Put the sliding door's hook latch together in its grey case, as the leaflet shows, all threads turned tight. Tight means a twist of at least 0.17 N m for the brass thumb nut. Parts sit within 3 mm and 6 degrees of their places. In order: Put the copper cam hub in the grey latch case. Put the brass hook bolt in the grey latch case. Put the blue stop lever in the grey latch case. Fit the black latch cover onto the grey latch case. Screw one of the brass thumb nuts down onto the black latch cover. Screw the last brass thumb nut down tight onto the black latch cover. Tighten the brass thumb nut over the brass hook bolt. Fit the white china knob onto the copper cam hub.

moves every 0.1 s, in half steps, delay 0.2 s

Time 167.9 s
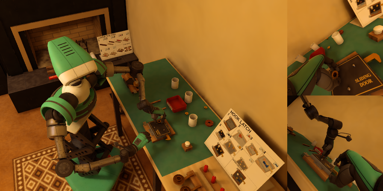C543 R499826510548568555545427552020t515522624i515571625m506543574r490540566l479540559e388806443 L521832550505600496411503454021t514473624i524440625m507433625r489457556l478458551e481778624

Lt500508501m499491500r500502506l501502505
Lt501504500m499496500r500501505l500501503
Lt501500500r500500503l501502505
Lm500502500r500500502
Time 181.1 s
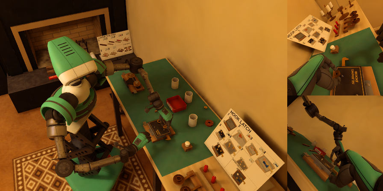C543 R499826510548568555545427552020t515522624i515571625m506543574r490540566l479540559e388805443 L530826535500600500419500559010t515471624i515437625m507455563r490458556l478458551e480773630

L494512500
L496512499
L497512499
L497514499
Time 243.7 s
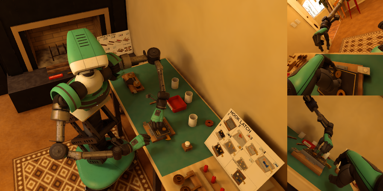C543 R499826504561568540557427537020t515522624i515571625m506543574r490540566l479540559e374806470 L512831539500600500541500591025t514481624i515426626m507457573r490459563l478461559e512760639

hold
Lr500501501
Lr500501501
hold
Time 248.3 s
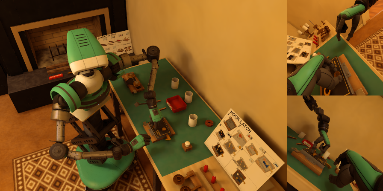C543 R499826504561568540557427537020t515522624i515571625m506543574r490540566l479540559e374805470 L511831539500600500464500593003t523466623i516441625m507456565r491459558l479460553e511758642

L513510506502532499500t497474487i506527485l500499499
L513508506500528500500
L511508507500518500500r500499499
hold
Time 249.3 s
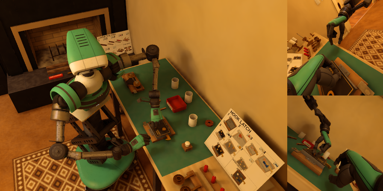C543 R499826504561568540557427537020t515522624i515571625m506543574r490540566l479540559e374805470 L511831538500600499489501599000t527461621i517445623m507456564r490458556l478459551e511757643

L510502505t487521503i498480503l500501504
Lt487519502i499486502l500500502
L500502500t494509500i500497500r500500502l501500502
Lt499500500m500500501
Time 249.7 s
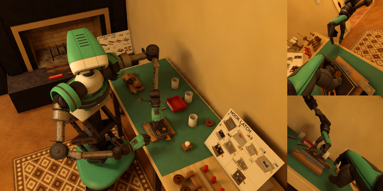C543 R499826504561568540557427537020t515522624i515571625m506543574r490540566l479540559e375805470 L513830539500600500488500599020t516478624i515428626m506457573r490460565l478461556e510757643

Lt503496500l500500502
Li500501500l500500502
hold
hold
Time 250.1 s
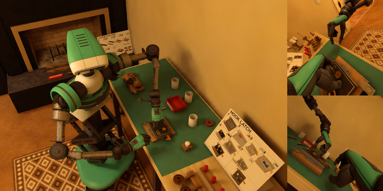C543 R499826504561568540557427537020t515522624i515571625m506543574r490540566l479540559e374805470 L512830539500600500488500599023t515480624i515427625m506457574r490460566l478461559e510757643

L500502500502478499500
L498504501502454499500
L500504500500440500500
L500506500500438500500e504496482
L500506500500438500500
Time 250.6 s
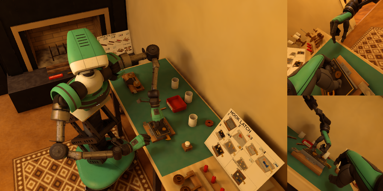C543 R499826504561568540557427537020t515522624i515571625m506543574r490540566l479540559e374805470 L512830539500600501474499597022t515479624i515427625m506457574r490460566l478461560e511757643

L499504498502438499500
L500504500502438499500
L500504500502438499500
L500506500501438497500e510492448
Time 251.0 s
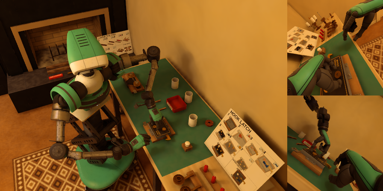C543 R499826504561568540557427537020t515522624i515571625m506543574r490540566l479540559e374805470 L513831539500600500436500577022t515479624i515427625m506457574r490460566l479461560e512757638

L499506498501442497500
L499504498500462500500
hold
L501502502500498500500
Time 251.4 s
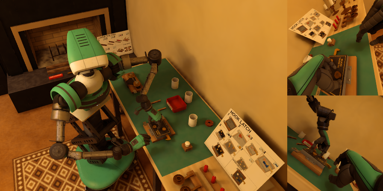C543 R499826504561568540557427537020t515522624i515571625m506543574r490540566l479540559e374805470 L513831539500600501408500540022t515479624i515427625m506457574r490460566l479461560e514758626

hold
hold
hold
hold
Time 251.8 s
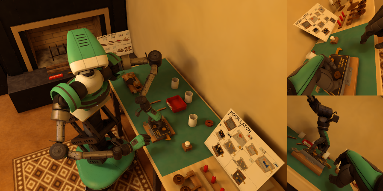C543 R499826504561568540557427537020t515522624i515571625m506543574r490540566l479540559e374805470 L513831539500600500407500538022t515479624i515427625m506457574r490460566l479461560e514758626

L496504501
L494504502
L494506502
L496506499
L496508499
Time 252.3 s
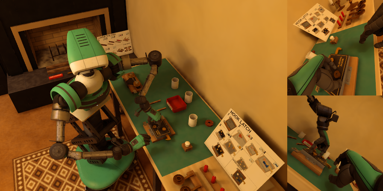C543 R499826504561568540557427537020t515522624i515571625m506543574r490540566l479540559e374805470 L512832540500600500407500538022t515479624i515427625m506457574r490460566l479461560e514758626

L500502500i500501500
L500502500
Li500502500
hold
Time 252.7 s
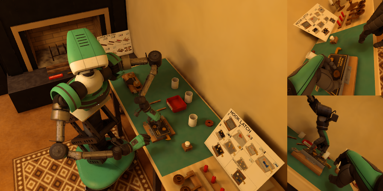C543 R499826504561568540557427537020t515522624i515571625m506543574r490540566l479540559e374805470 L512832540500600500407500538022t515479624i515427625m506457574r490460566l479461560e514758626

hold
hold
L503500501
L504496501
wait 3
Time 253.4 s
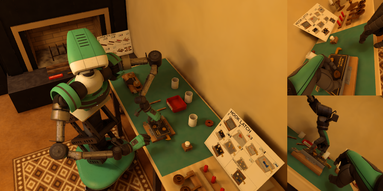C543 R499826504561568540557427537020t515522624i515571625m506543574r490540566l479540559e374805470 L512831539500600500407500538022t515479624i515428625m506457574r490460566l479461560e514758626

Lt500497500i500503500
L502502499500502500500t500495500i500505500
L500502500500504500500t500495500
Lt500495500i500505500
L500502500500502500500t500495500i500505500
L500502500500506500500t500495500i500505500
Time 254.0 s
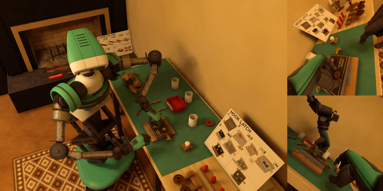C543 R499826504561568540557427537020t515522624i515571625m506543574r490540566l479540559e374805470 L512831539500600501408500539015t515475625i516432625m506457574r490460566l479461560e514758627

L500502500498516501500t499500500i500505500
L500502500498526501500i500506500
L500502500500532500500t500491498i501508498m500500499
L500504500500534500500t502475492i503521492m500500497r500500498l500500498
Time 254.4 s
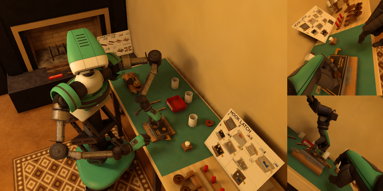C543 R499826504561568540557427537020t515522624i515571625m506543574r490540566l479540559e374805470 L512831539500600500410500544011t515473625i516436626m506457574r490460566l479461560e514758628

L498504501500534500500t504462484i506533483r500500497l501500497
L498504501498534501500t504461482i507534481m500500497
L498508501499534503500t503470486i506527485m500500497r500500497l501499497e492490526
L497508499501534502500t502470485i506528484m500500497r500500497
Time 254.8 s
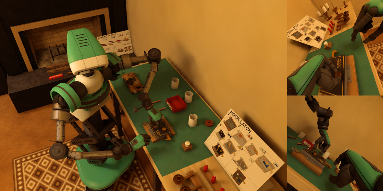C543 R499826504561568540557427537020t515522624i515571625m506543574r490540566l479540559e374805470 L512830539501600500424500565001t517466623i516443624m506457572r490460564l479461557e513759636

L497508499500534500500t501469484i506529483m500500497l500500498
L495508497500534500500t500468484i506530483m500500497r500500497l500500498
L495508497498536501500
L495508497499536503500m500500497r500499497l500499498
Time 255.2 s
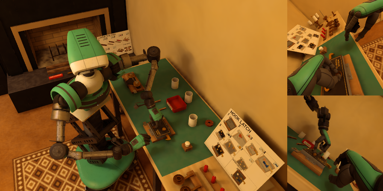C543 R499826504561568540557427537020t515522624i515571625m506543574r490540566l479540559e375806470 L513830540500600500439500579000t521465623i516443624m506456569r490460561l479460555e512758639

L495508497501536502500
L493508498501536502500t497469484m500500497l500499498
L493508498501536502500m500499498r500499499
L493508498501534502500e497486505
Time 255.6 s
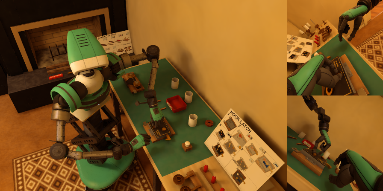C543 R499826504561568540557427537020t515522624i515571625m506543574r490540566l479540559e374806470 L513830540501600500461500592000t524465623i516444624m506456565r490459558l479459552e511757643

L493508498501522502500
Lm500499499r499499499
L491508499501504502500
hold
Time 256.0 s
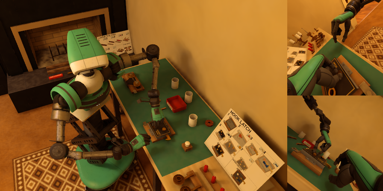C543 R499826504561568540557427537020t515522624i515571625m506543574r490540566l479540559e374805470 L513830540500600500478500598000t527465623i516444624m506455564r490459557l478459551e510756643

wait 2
Lt497473487i506526486m500501501r500499500
L491506497t494488495i502510494m500501504r500500502l500500502
L491504499t491507501i500491501m500502508r500501506l501502507
Lt490514502i499484502m500501509r500501505l500501505
L493502498t488516501i499483502l500501503
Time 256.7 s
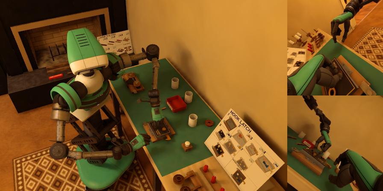C543 R499826504561568540557427537020t515522624i515571625m506543574r490540566l479540559e374805470 L513830540500600500479500598000t526465623i516443624m507456565r490458558l478459552e510756643

L497502499t492515501m500501503r500500502l500500502
L500500500t497505500i500497500m500500502r500500502
Lt501500500i500501500r500500502
L500500500t502497500r500500502l501500501
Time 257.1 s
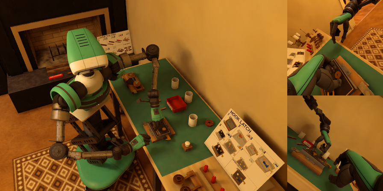C543 R499826504561568540557427537020t515522624i515571625m506543574r490540566l479540559e374805470 L512830539500600500480500598023t514479624i515427625m507457573r490459562l478460557e510756643

hold
hold
Lr500501501l500501501
hold
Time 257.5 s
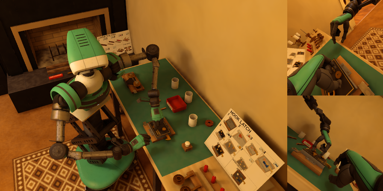C543 R499826504561568540557427537020t515522624i515571625m506543574r490540566l479540559e374805470 L512829539500600500480500598022t515479624i515428625m507457574r490459565l479460559e510756643

L500490500
L502468499500498500500
L524458490500488500500
L564470476500474500500
L583494470500470500500e509480463
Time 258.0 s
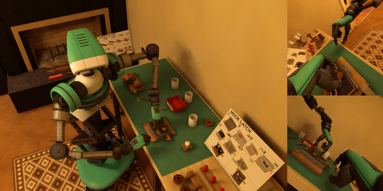C543 R499826504561568540557427537020t515522624i515571625m506543574r490540566l479540559e374805470 L514824539500600500477500597022t515479624i515428625m507457574r490460566l478461560e510755644

L570514475500476500500e508488468
L544518485499486498500
L518514496
L504504499499498498500
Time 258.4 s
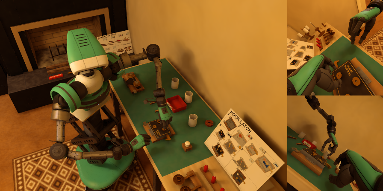C543 R499826504561568540557427537020t515522624i515571625m506543574r490540566l479540559e374805470 L527824534499600500462499592022t515479624i515428625m507457574r490460566l478461560e511753638

hold
hold
hold
hold
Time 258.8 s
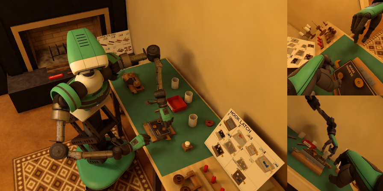C543 R499826504561568540557427537020t515522624i515571625m506543574r490540566l479540559e374805470 L528825534500600500460500592022t515479624i515428625m507457574r490460566l478461560e512754637

L498504501
L497506499
L497510499
L499512498
L500514500
L500514500
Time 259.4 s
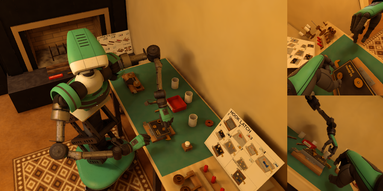C543 R499826504561568540557427537020t515522624i515571625m506543574r490540566l479540559e374805470 L527826534500600500460500592022t515479624i515428625m507457574r490460566l478461560e512754637

L498514501
L498514501
L498514501
L500514500
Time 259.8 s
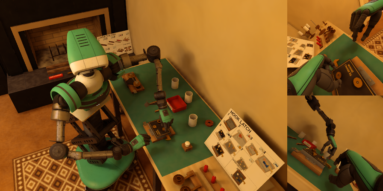C543 R499826504561568540557427537020t515522624i515571625m506543574r490540566l479540559e374805470 L527828534500600500460500592022t515479624i515428625m507457574r490460566l478461560e512755636

L500514500
L500514500
L500512500
L499512498
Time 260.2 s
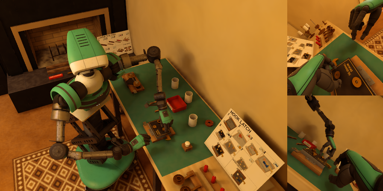C543 R499826504561568540557427537020t515522624i515571625m506543574r490540566l479540559e374805470 L527831534500600500460500592022t515479624i515428625m507457574r490460566l478461560e512756636

L499514498
L498502501
hold
hold
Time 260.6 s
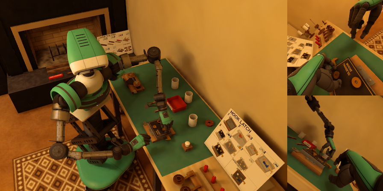C543 R499826504561568540557427537020t515522624i515571625m506543574r490540566l479540559e374805470 L528832533500600500460500592021t515479624i515429625m507457574r490460566l478461560e513757636

hold
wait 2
L501500497
L501496497
L501496497
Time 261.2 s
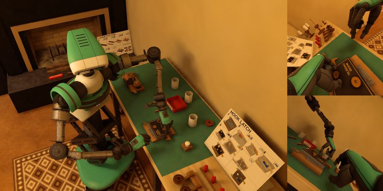C543 R499826504561568540557427537020t515522624i515571625m506543574r490540566l479540559e374805470 L527832534500600500460500592021t515479624i515428625m507457574r490460566l478461560e513756636

hold
hold
Lt500498500i500503500
L500502500500502500500t500495500i500505500
hold
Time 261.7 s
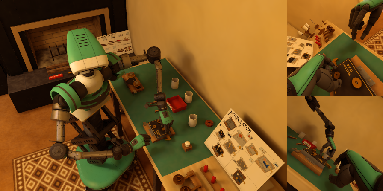C543 R499826504561568540557427537020t515522624i515571625m506543574r490540566l479540559e374805470 L528831533500600500460500592021t515478624i515428625m507457574r490460566l478461560e513756636

L500502500500504500500t500496500i500505500
Lt500496500i500505500
L500502500500504500500t500501500i500505500
L500502500500514500500i500505500
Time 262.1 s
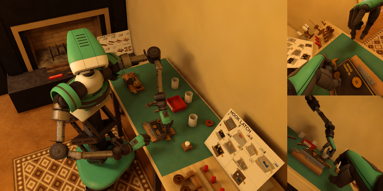C543 R499826504561568540557427537020t515522624i515571625m506543574r490540566l479540559e374805470 L528831533500600500462500593014t515474624i515434626m507457574r490460566l478461560e513756636

L500502500500524500500i500505500
L500504500500530500500i501506500
L500504500500530500500t500492499i501507498
L498502501500532500500t502478494i504520492m500500497r500500498l501499498
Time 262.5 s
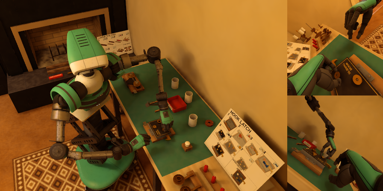C543 R499826504561568540557427537020t515522624i515571625m506543574r490540566l479540559e374805470 L528831533500600500476500597013t515476624i515439626m507457574r490460566l478461560e513757636

L498502501500532500500t503466487i506530484r500500497
L500504500500532500500t503464485i506532482m500500497l501499497
L501508502500530500500t503470487i505528485m500500497r500500497
L503508501500532500500i506529484m500500497r500500497l501500498e501508497
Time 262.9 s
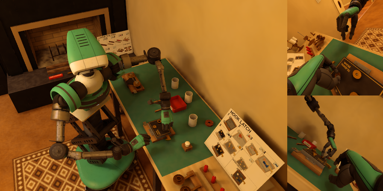C543 R499826504561568540557427537020t515522624i515571625m506543574r490540566l479540559e374805470 L527830533500600500494500600002t516468623i517445624m507456572r490460564l479461558e513758636

L501508502500532500500t502469486m500500497l500500498e502506493
L500508500500532500500m500500497r500500497l500500498e502506489
L500508500500532500500
L498508501500532500500m500500497r500499497l500499498
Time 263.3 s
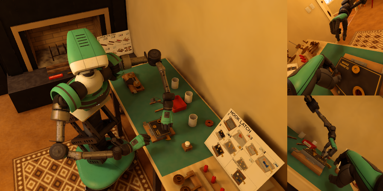C543 R499826504561568540557427537020t515522624i515571625m506543574r490540566l479540559e374805470 L528830533500600500518500598001t521467623i516445624m507456568r490460560l479460555e513761634

L498508501500532500500
L498510501500532500500m500500497r500499498l500499498
L496510501500534500500
L496510501500534500500
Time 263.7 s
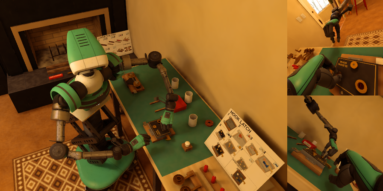C543 R499826504561568540557427537020t515522624i515571625m506543574r490540566l479540559e374805470 L528830533500600500539500592001t525467623i516446624m507456565r490459558l478459553e514764631

L496510501502532499500m500499499r500499499l500499499
L496510501502520499500
hold
L497508503t492471486r499499499
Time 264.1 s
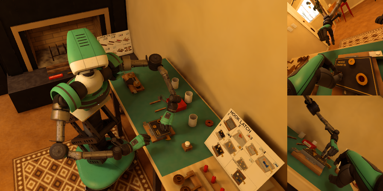C543 R499826504561568540557427537020t515522624i515571625m506543574r490540566l479540559e374805470 L528830533500600499555500583001t528466623i516446624m507455563r490458556l478458551e514766627

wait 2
Lt496475489i505524486r500500501
Lt494490497i502509495m500501505r500500503l500501501
L497506503t491507501i499489501m499501509r500502509l501501504
L497504503t491513502i499482502m499501506r500501506l501502505
L499502503502502499500t488515502i498480502
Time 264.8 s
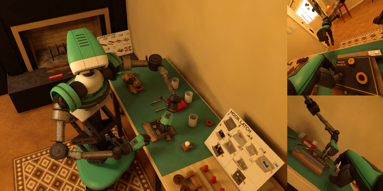C543 R499826504561568540557427537020t515522624i515571625m506543574r490540566l479540559e374805470 L528830533500600499556501583000t528466623i516445624m507456566r490458558l478459552e514766627

L500502500t489513501i499488501m500500502r500500502
Lt494504500i499497500r500500502l500500502
L500500500t499499500i500501500
L500500500m500500502r500500502l500500502
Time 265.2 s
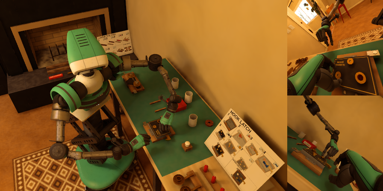C543 R499826504561568540557427537020t515522624i515571625m506543574r490540566l479540559e374805470 L527830533500600500557500582024t514481625i515426626m506456571r490459564l478460556e514766627

Lt502498500m500500502r500501501
Lm500500502
Ll501500501
hold
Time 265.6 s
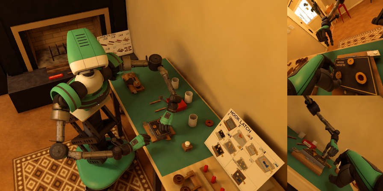C543 R499826504561568540557427537020t515522624i515571625m506543574r490540566l479540559e374805470 L527830533500600500557500582022t515479625i515427626m506457574r490460566l478460559e514766627

L500502500500488500500
L500504500500466500500l500501501e498480524
L499504503500450500500
L501504502500444500500
L501504502500442500500
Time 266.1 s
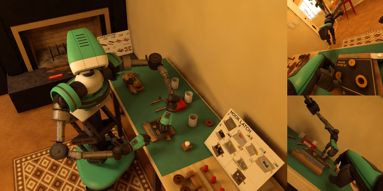C543 R499826504561568540557427537020t515522624i515571625m506543574r490540566l479540559e374806470 L528830533500600501540499592022t515478625i515427626m506457574r490460566l479461560e514764631

L500504500500442500500e493462523
L500504500500442500500
L498504501500442500500
L498506501500442500500
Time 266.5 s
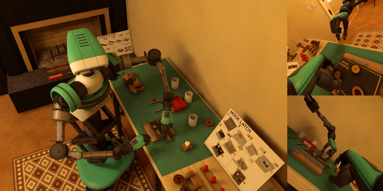C543 R499826504561568540557427537020t515522624i515571625m506543574r490540566l479540559e374805470 L528830533500600501501499600022t515478625i515427626m506457574r490460566l478461560e513758635

L498506501500442500500
L499504498500454500500
L501502497500474500500
hold
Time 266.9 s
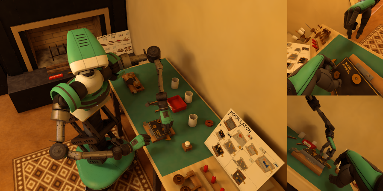C543 R499826504561568540557427537020t515522624i515571625m506543574r490540566l479540559e374805470 L527831534500600500464500593022t515478625i515427626m506457574r490460566l478461560e512755635

hold
hold
Lt500495500i500506500
L500502500500502500500
Lt500495500i500506500
